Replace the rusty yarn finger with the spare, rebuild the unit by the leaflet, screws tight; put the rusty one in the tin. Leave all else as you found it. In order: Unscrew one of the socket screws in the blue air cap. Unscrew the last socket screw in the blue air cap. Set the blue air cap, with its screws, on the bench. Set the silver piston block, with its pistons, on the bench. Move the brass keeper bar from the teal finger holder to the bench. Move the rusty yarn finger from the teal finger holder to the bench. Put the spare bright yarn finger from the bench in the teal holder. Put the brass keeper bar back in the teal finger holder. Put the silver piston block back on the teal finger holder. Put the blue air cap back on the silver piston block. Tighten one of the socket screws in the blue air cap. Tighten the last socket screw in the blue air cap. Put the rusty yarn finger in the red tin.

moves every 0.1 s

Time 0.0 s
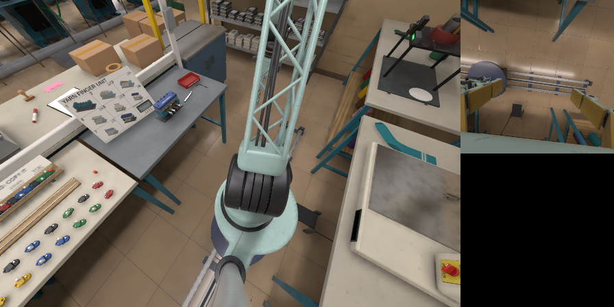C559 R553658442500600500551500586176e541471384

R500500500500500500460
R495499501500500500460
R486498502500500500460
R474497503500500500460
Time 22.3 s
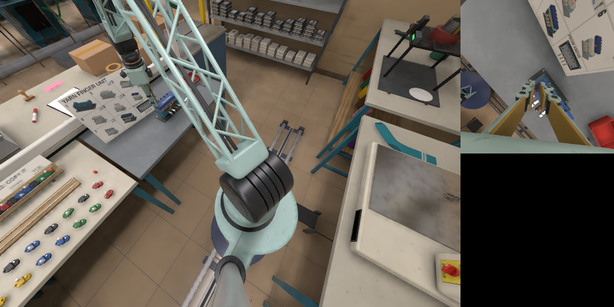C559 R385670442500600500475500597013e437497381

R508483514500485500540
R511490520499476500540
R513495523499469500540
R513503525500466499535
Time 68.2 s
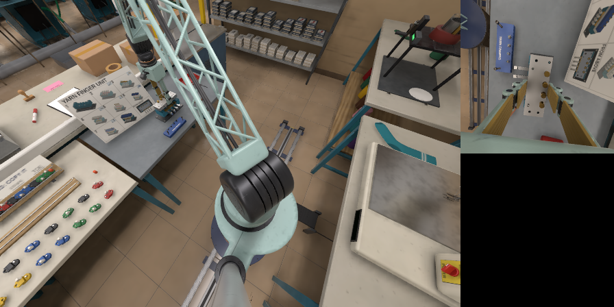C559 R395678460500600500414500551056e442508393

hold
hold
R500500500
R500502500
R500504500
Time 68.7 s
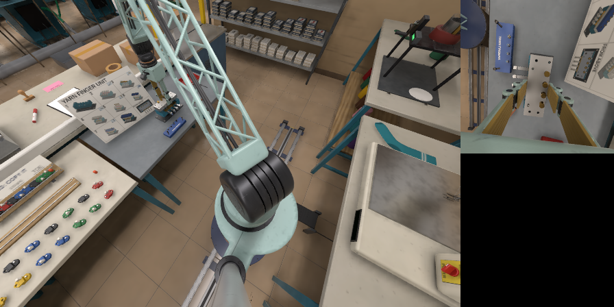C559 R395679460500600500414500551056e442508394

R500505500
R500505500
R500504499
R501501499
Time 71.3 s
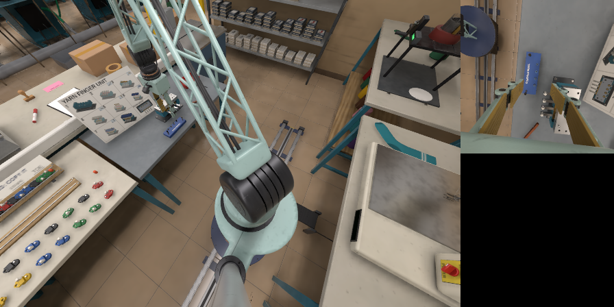C559 R409676426499600502414498551078e445489379

R508529483
R503524493
R501515498
R500505500
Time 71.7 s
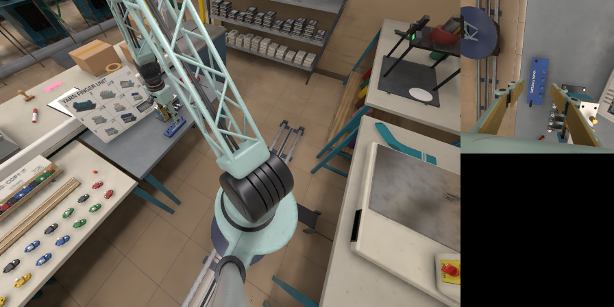C559 R411686422500600500414500551078e442495382

hold
R500500500
hold
R500502500500500500492
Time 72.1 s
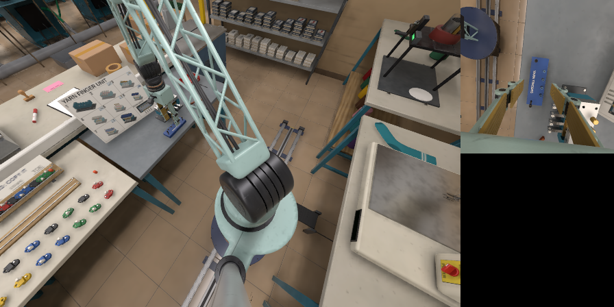C559 R411687422500600500414500551078e442495382

R500511500
R500520500
R500524500
R500521500
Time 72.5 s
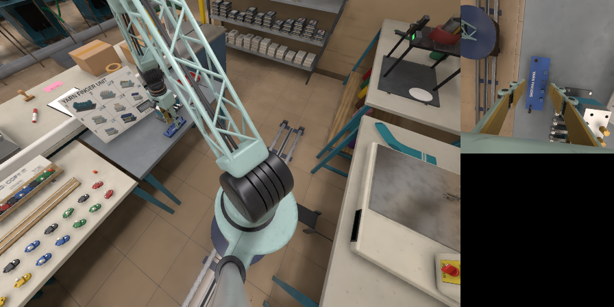C559 R411695422500600499414501551070e439500386

R500518500
R500514500
R501510499
R500507500
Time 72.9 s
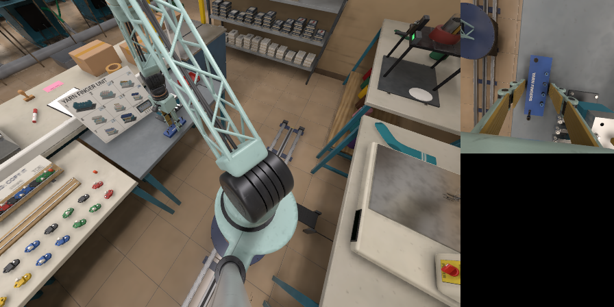C559 R411701422500600500414500551070e437506388

hold
hold
R500500500500499500460
R500500500500500500460
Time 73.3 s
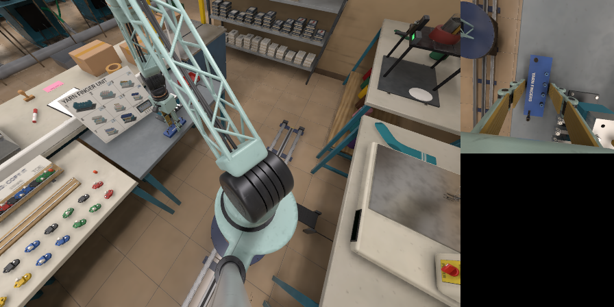C559 R411701422500600500414500551069e437506389

R500500500500500500460
R500500499500500500460
R500500500500500500490
R500500500500500500490
R500500500500500500490
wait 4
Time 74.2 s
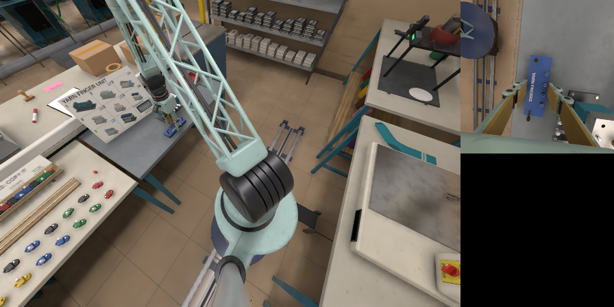C559 R411701422500600500414500551056e437506389

R500495500
R500489500
R500481500
R500474501
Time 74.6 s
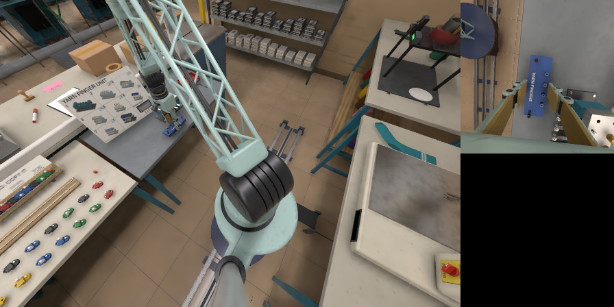C559 R411697422500600500414500551056e438503387

R499463503500500500500
R497454507
R494452515
R490456524
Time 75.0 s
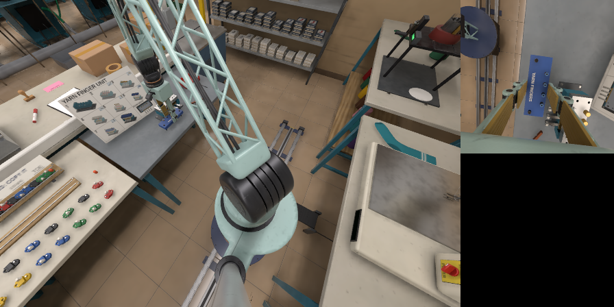C559 R410679425499600501414499551056e444491380

R486463532
R483469538
R482477543
R482484545
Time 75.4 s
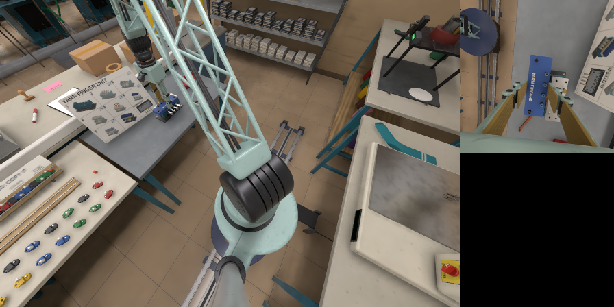C559 R403666441501600498414502551056e447490381

R482492544
R483499539
R487504530
R492508519
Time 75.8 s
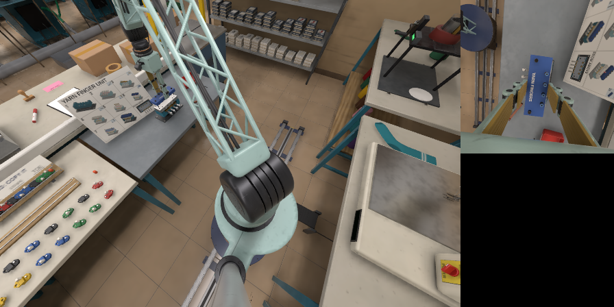C559 R396664457501600498414502551056e445499388

R496510509
R499511502
R500506499
hold
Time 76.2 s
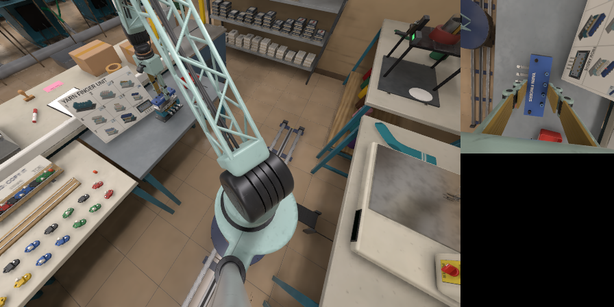C559 R395669460500600500414500551056e444502390

hold
hold
hold
R500504500
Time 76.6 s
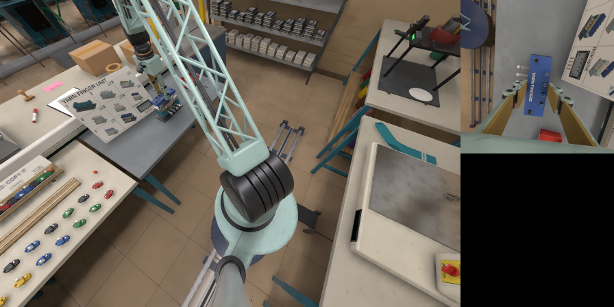C559 R395669460500600500414500551056e444502390

R500510500
R500514500
R500513500
R500510500
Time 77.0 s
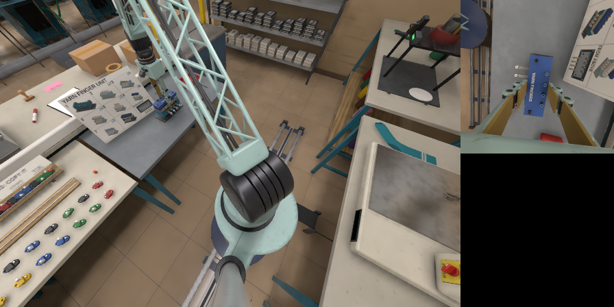C559 R395675460500600500414500551056e442506392

R500506500
R500502500
hold
hold
R500501500500500500522
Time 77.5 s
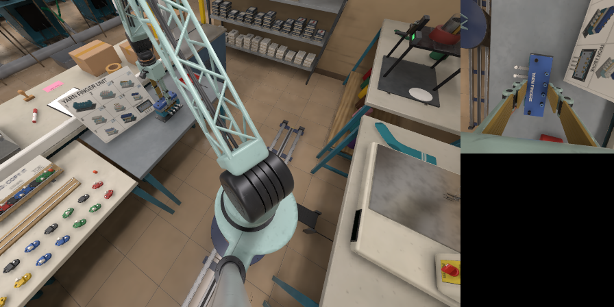C559 R395677460500600500414500551056e442507393

hold
hold
hold
hold
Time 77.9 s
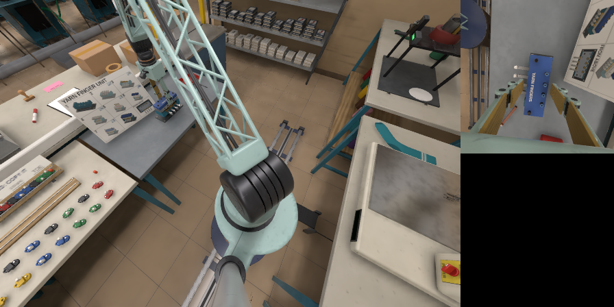C559 R395677460500600500414500551078e442507393

hold
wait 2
R500491500
R500482500
R501475500
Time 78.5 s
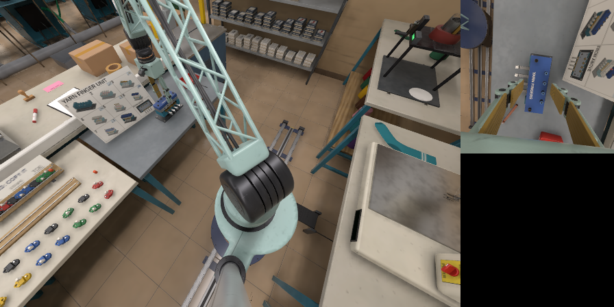C559 R395672460500600500414500551078e443505392

R500475499500501500460
R497481493500508500460
R494487486500515500460
R492494481499524499460
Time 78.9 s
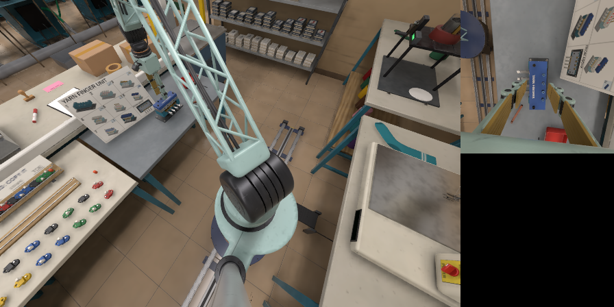C559 R393664456499600501424499564054e444498387

R492498478499531499460
R491501477499533500472
R491504477500532500500
R492510480499527500500
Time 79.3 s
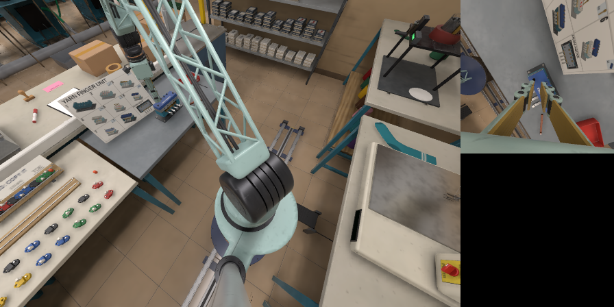C559 R389665446500600501463499593018e441495382

R494514485499519500500
R498515492499510500500
R499513497
R499510500
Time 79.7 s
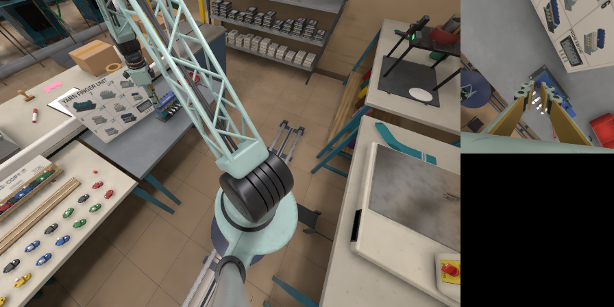C559 R388671443500600500476500597018e438498382

R500506500
R500503500
hold
hold
hold
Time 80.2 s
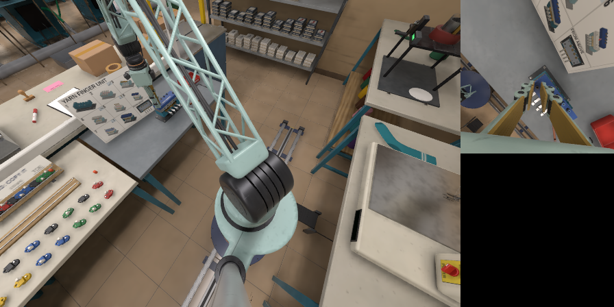C559 R388673443500600500476500597018e437499383

R507500502500500500495
R512500504
R508500506
R500500506
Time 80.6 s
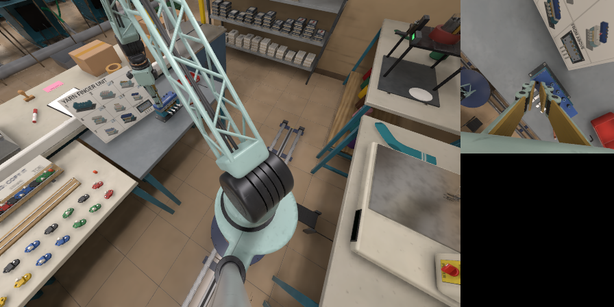C559 R391673444499600500475500597014e439499384

R492501503
R485500500
R481500499
R482500498
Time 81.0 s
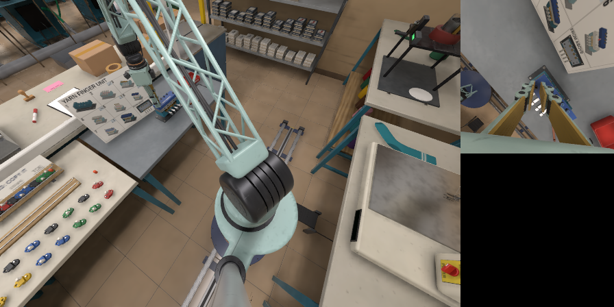C559 R387673444501600499475501597016e437500384

R490500494
R500500491
R511500494
R517500499
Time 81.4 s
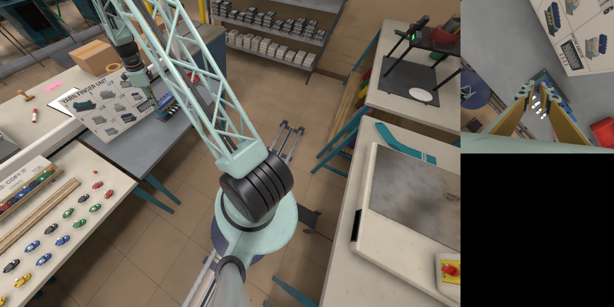C559 R386673441500600501475499597016e436499382

R520500501
R518500502
R509500505
R500500509
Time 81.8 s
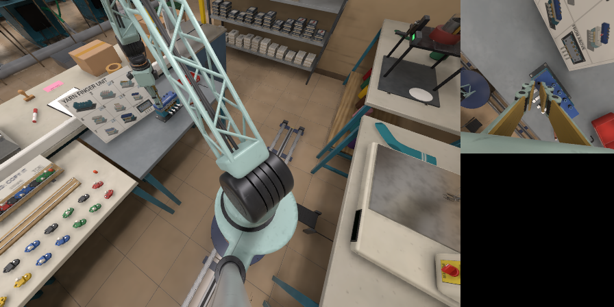C559 R392673443499600500476500597014e440498384

R490499506
R484500501
R481500499
R482500498
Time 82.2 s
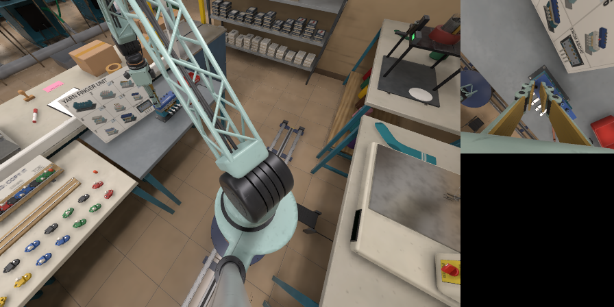C559 R387673444501600499475501597016e437501384

R490500494
R501500491
R511500494
R517500499
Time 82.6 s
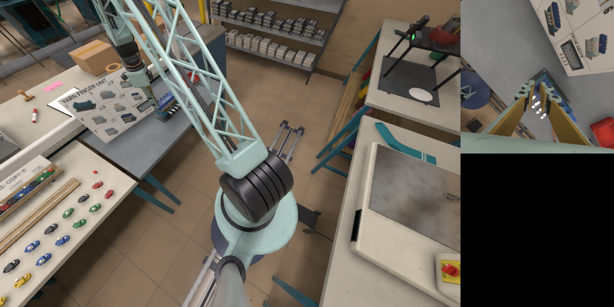C559 R386673442500600501475499597016e436499382

R520500501
R518500502
R508500505
R498500508
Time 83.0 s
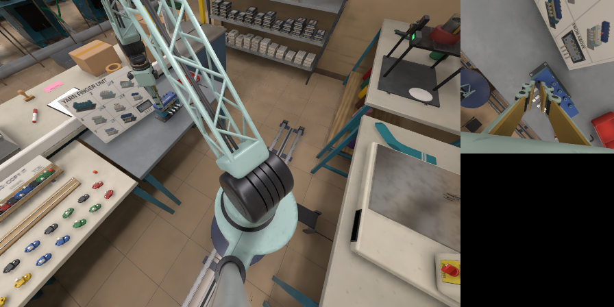C559 R392673443499600500476499597014e440498384

R489500506
R484501501
R480501499
R481500498
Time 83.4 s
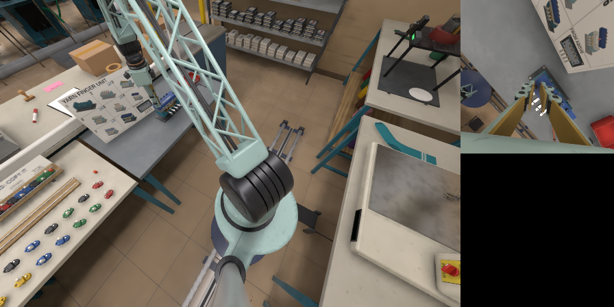C559 R387673444501600499475501597016e436501384

R490500494
R500500491
R511500494
R517500499
